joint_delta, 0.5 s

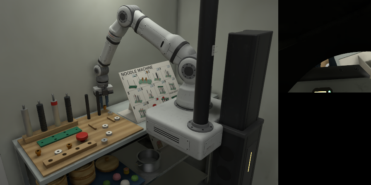R joints -10 54 93 0 32 27, 630 97 49, 1 0 -100, -29 -96 0, 22. Torso joints 589. Base. Camera -465 773 594, 70 -62 -35, -67 -74 -3

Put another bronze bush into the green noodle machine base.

R501489503500509499478 B500500500
